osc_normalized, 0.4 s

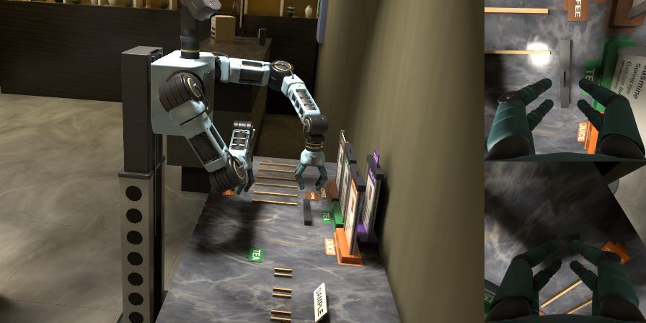R 230 78 66, 0 0 -100, -74 68 0, 14, tips 18 -15 131, 19 15 131, -19 15 131, -19 -15 132. L 482 59 112, 1 3 -100, 100 2 1, 38, tips 18 27 131, 19 -27 131, -19 -27 131, -19 27 131. Base. Camera 396 -1622 782, -9 94 -34, 99 11 5

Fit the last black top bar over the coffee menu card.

[0.000, 0.000, 0.000, 0.000, 0.000, 0.000, 0.75, 0.000, 0.000, 0.000, 0.000, 0.000, 0.000, 0.000, 0.000, 0.000, 0.000, 0.000, 0.000, -0.007, -0.015, -0.022, -0.018, 0.002, 0.006, 0.31, 0.000, 0.000, 0.000, 0.000, 0.000, 0.000, 0.000, 0.000, 0.000, 0.000, 0.000, 0.000, 0.000, 0.000, 0.000]
